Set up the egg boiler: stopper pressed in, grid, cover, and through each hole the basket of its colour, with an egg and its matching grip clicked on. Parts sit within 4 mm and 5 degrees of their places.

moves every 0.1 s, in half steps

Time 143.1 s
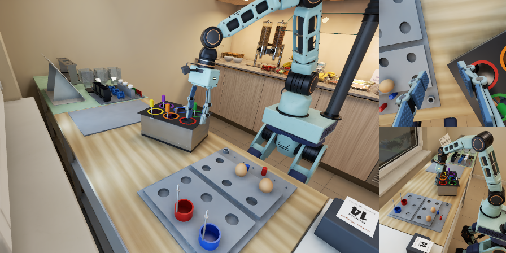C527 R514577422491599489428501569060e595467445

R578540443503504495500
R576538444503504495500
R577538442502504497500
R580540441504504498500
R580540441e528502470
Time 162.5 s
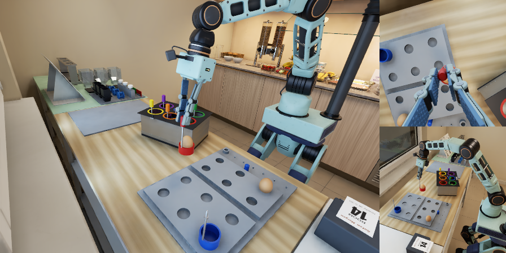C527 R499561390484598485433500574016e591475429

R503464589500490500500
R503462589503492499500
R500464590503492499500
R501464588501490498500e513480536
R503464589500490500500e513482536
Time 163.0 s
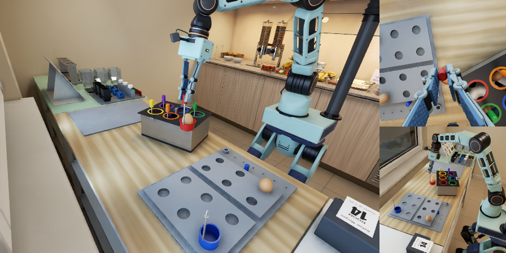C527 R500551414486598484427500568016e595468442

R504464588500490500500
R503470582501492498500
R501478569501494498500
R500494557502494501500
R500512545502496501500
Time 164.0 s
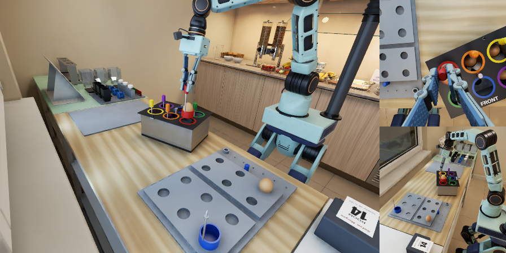C527 R501552439488598483421501561016e595465451

hold
hold
hold
R503510499499500502500
R504524500
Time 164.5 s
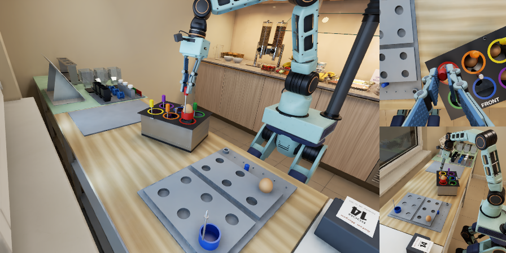C527 R501554439487598482421500561016e595465451

R503544499
R500560500500500500500
R499570502
R499568502
R500554500
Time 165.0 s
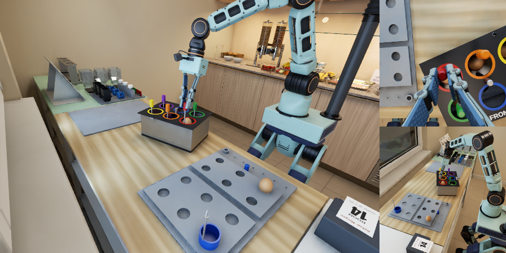C527 R501571439487597482421501561016e591467450

R501538498
R502528501
R499522502e494506491
R500510500e496504491
hold
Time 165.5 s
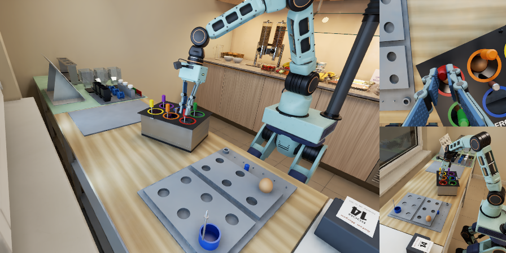C527 R501577439487597482421500561016e588469448

hold
R500504500500500500513
hold
hold
hold
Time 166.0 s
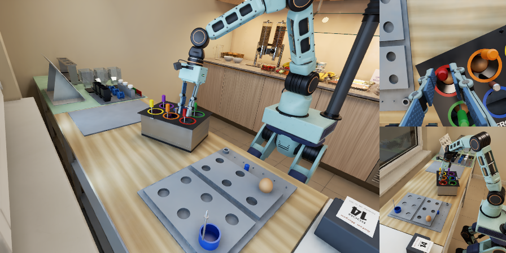C527 R501577439487597482421500561029e588469448

R500496500
R500486500
R503474499
R505452496
R511438490
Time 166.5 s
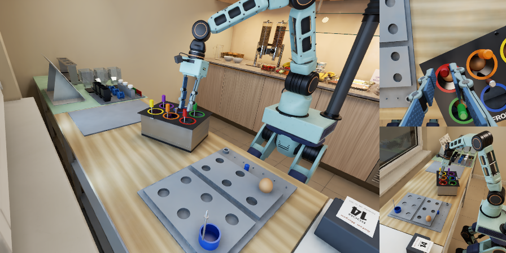C527 R502569438486597482421500561029e591467449

R528448475500502500500
R543474458501504498530
R559504445502504497500
R566528437502506497500
R572538432501506498500
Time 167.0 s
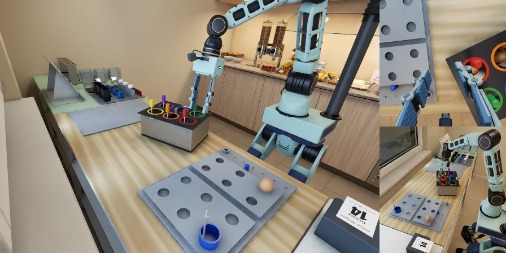C527 R516568425487598484423500564056e602463449

R573538430501504498500
R572538432502504497500
R572540432502506497500
R573540433502506497500
R573538433502504497500
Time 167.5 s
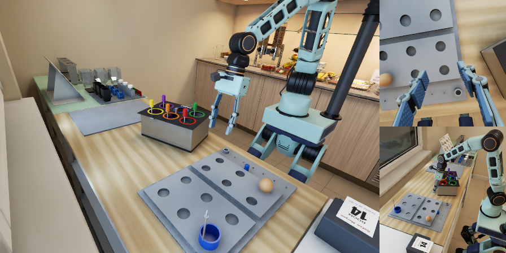C527 R536579407488598487427500568059e610461447

R572538432502504497500e521504471
R570538433501506498500e520506465
R573540433501506498500e518508464
R572540432502504497500e516512463
R572540432502504497500e517516459
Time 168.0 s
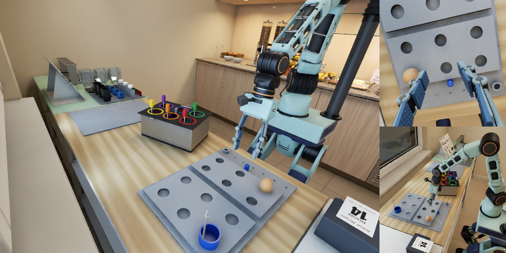C527 R554589390489599490430500571059e615463437

R570536433501506498500e521516456
R567534438499504497500e519516458
R557532446499504497500
R541522462
R527512477501502498500
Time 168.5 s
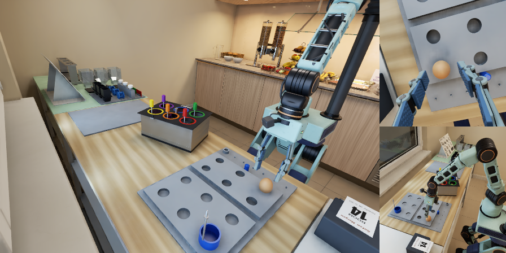C527 R571598374490599492433499574059e621468427

R511506490
R502502497
hold
hold
R499512502
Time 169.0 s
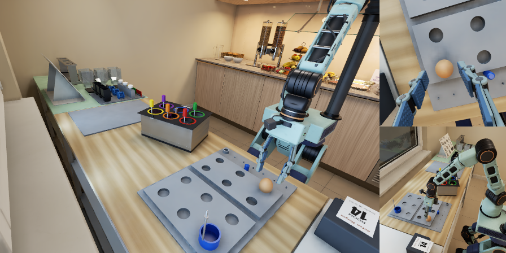C527 R571598373491599492433500574059e621468425

R501524503500500500493
R501536503
R499538502
R497534501
R500528500
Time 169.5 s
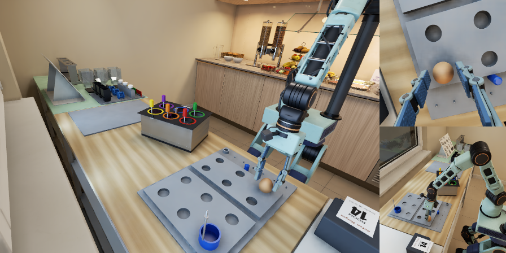C527 R571608374491599492433499574052e619472420

R500514500
hold
hold
R500500500500500500487
hold
hold
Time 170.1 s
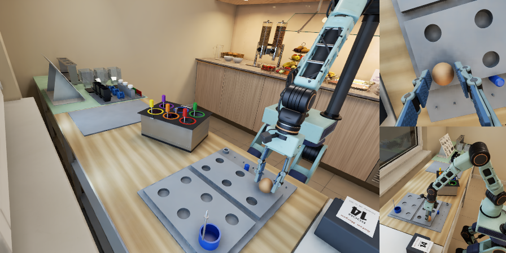C527 R571609374491599492433500575043e618472419

hold
hold
hold
R500490500
R498474499
R494452494
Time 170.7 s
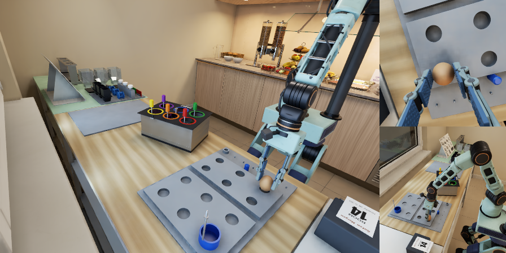C527 R571605374491599492433500575042e619471421

R484440485
R463448469
R445464451
R433486441
R426498434
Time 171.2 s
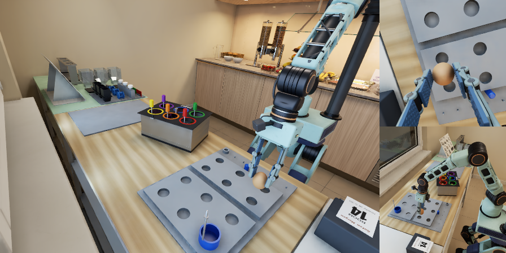C527 R558595362491599493433499575042e616473419

R424506433
R425506431497498501500e457556449
R424506433
R422504432
R422506432
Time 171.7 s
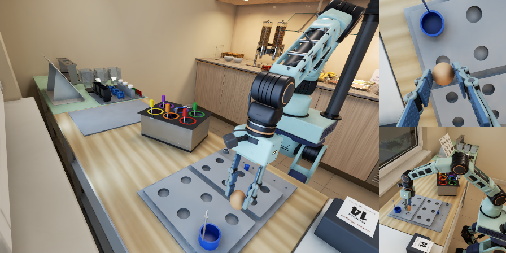C527 R539596345491599492433500574042e603489405

R425506431
R432504438
R440502445
R456500461
R476500475
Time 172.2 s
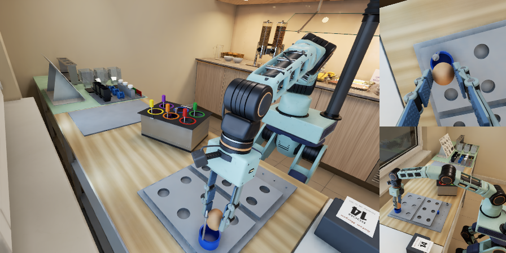C527 R522598330492599493433500574042e588512398

R489498488
hold
hold
hold
R499510497
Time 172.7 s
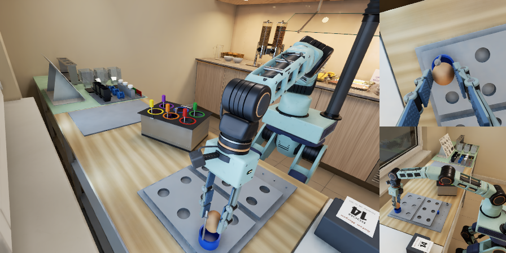C527 R520598329491599492433500574042e586514398

R498522496
R496532495
R496532495
R498528496
R498520499
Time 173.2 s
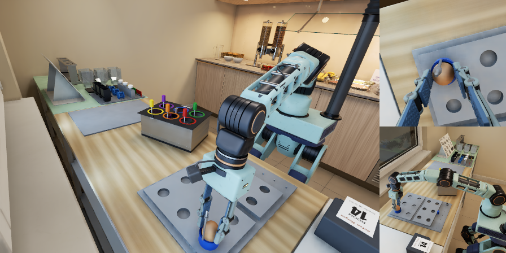C527 R520606328491599492433500574042e585518396

hold
hold
R500500500
hold
R500500500500500500511
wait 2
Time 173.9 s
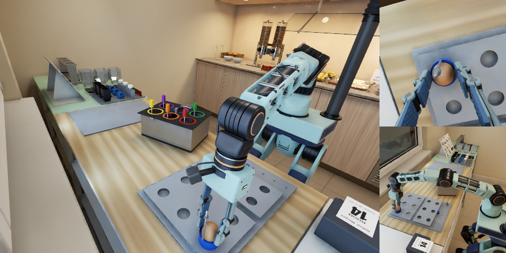C527 R520606328491599492433500574052e585519396

hold
R500498500
R500488500
R502472501
R505454508
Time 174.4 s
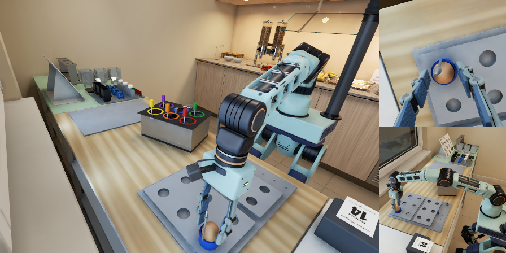C527 R520603328491599491433500574053e585517397

R509446515
R523464538499502502500
R536490563499502502480e557406522
R548504582498502503500e562402532
R553510592498504503500
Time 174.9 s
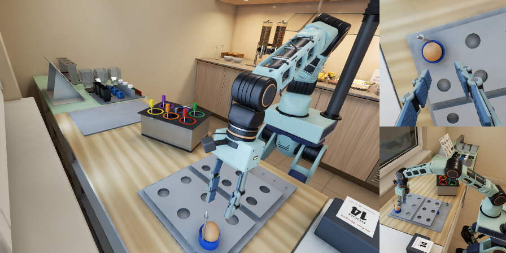C527 R526596338489599490434500575049e596496403

R557514597499504502500
R559516598499504502500
R558518596501504503500
R557518597501504503500
R557516597499504502500
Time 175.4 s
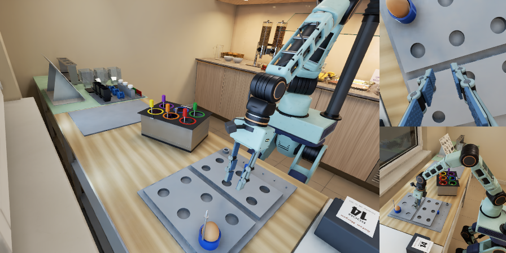C527 R543600367485598487436500577033e607476417

R557514597499504502500
R556514595499504502500
R556516595501504503500
R552516590
R547514579500502500500
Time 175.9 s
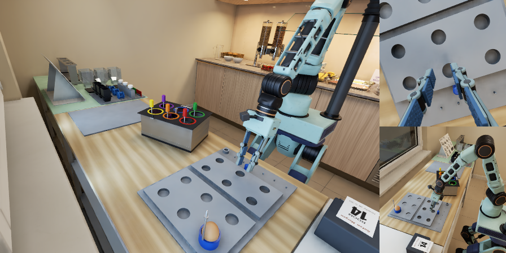C527 R558604392481597486439500579033e614466433

R534510559500502500500
R521506534500502500500
R510504514
hold
hold
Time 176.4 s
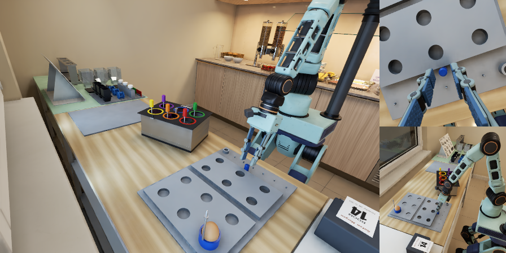C527 R563606401481597485440500580033e615463439

hold
R500508500
R500516500500500500496
R500524500
R499530497
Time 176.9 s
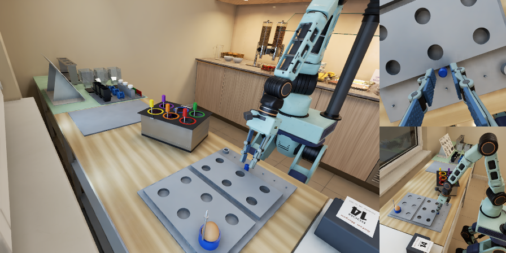C527 R563609401481597485440500580029e612464436

R501526498
R500518500
R500508500
hold
hold
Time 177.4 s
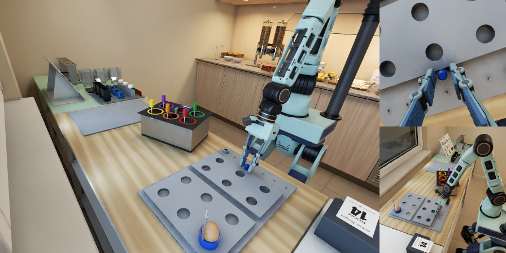C527 R563613401481597485440500580029e608466434

R500500500500500500471
hold
hold
hold
hold
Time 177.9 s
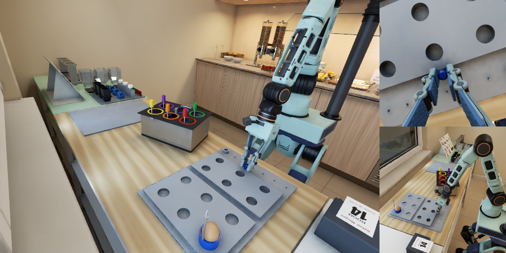C527 R563613401481597485440500580017e608466434

hold
hold
hold
R500486500
R499472497
R489458484
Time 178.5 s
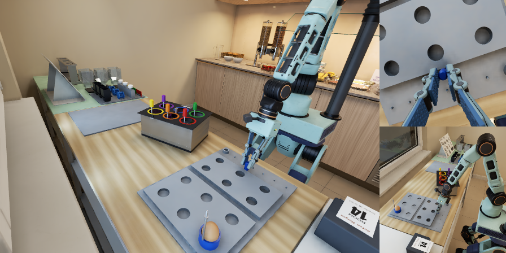C527 R563609400481597485440500580016e611465436

R477450465
R464450442e526502481
R452456422
R447458412
R446458414
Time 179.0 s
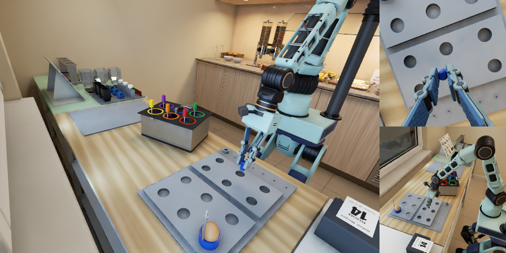C527 R551596381481597486440500580016e616467430

R446458414
R446460414
R444458413
R446458414
R447458412
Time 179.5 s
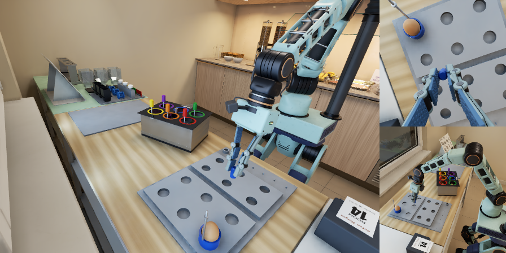C527 R538585360481597486440500580016e611475418

R447458412
R447458412
R445458411
R446458414
R450462419
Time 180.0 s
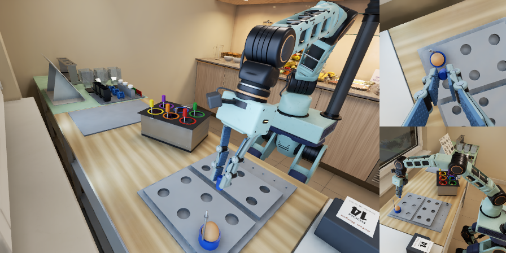C527 R521573334481597487440500580016e599491405

R460480432
R469502448
R481518467
R491526485499498502500
R496516495
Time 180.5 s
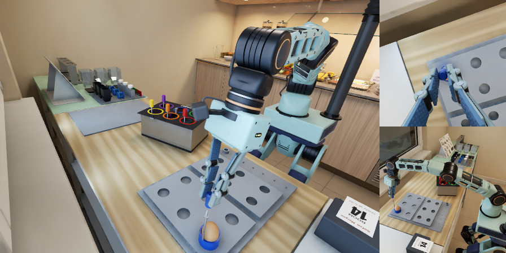C527 R516575324481597486440500580016e588508399

hold
R500500500
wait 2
R497506501
R497514501
R497520501
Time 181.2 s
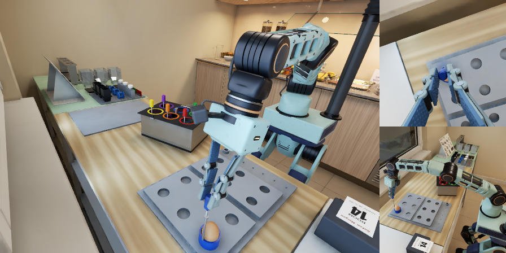C527 R515577324481597486440500580016e588508399

R500518500
R500518500
R500516500
R500510500
hold
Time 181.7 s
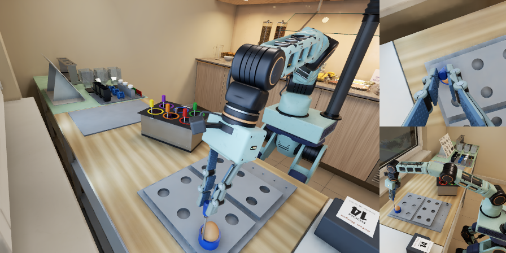C527 R515582324481597486440500580016e588509399

hold
R500508500
R500516500
R503526502501500498500
R507530504502500497500e505510492
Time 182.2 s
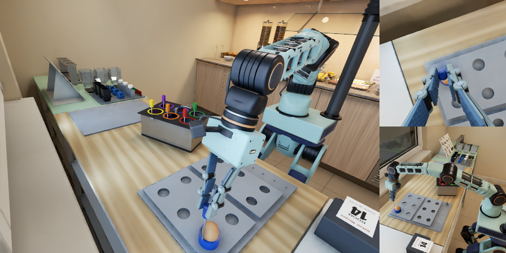C527 R515584324480597485440500580016e588509399

R507538507
R509546508506500494500
hold
R507546507
hold
hold
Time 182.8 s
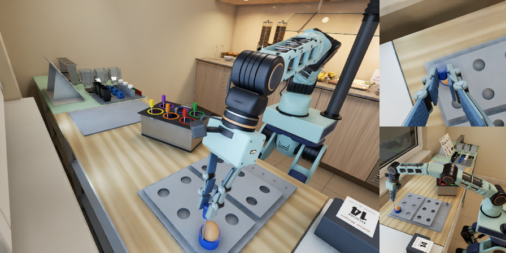C527 R515584325480597485439500579016e589509398

R507536504506502494500
R503524502505502496500
R502514501502500497500
R500504500501500498500
R500500500
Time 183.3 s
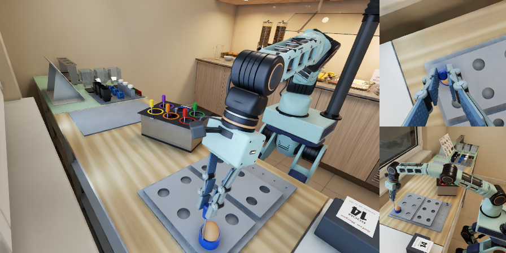C527 R515584324480597486440500580016e589509398

R500494500500500500500
R500486500
R500476500
R500476500
R500478500
